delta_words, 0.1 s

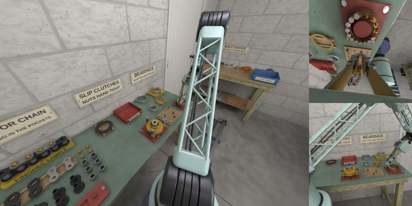R 239 568 777, -42 76 -49, 76 1 -65, 13. Base. Camera 670, 0 61 79, 100 0 0

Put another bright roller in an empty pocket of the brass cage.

R right 47 down 2 away 22 tipaway 0 close 4 B500500500
